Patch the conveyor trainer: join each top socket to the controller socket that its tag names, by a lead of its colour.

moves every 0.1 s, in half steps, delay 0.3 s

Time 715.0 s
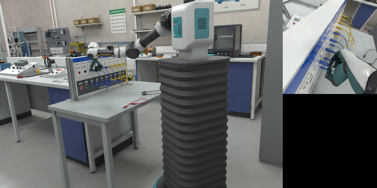C514 R401568718456590506556523579003t518533607i518560607m507543572r490540563l479540556e485526669

R521470484508504499500t500501500i500499500l500500502
R529472464517510498500
R538474440526516500500
R544478423531520507500l501499501
R555496416530522511500
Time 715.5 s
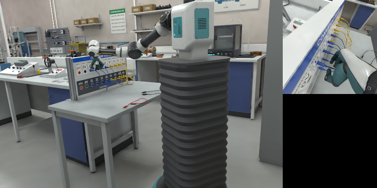C514 R404563717456589509558520579008t517530606i518564608m507543574r490540566l478540558e488527673

R560516420526524516500
R557536433522520523500
R543546447520512529500
R528544466519502533500
R516534477518494535500
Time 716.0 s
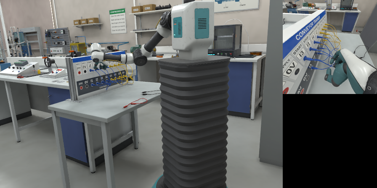C514 R415562701454581536570508571008t518531606i518564608m507543574r490540566l479539560e496539668

R510534475516482531500
R509538466514472524500
R513542459512464517500
R515542459511460512500
R520540459512458507500
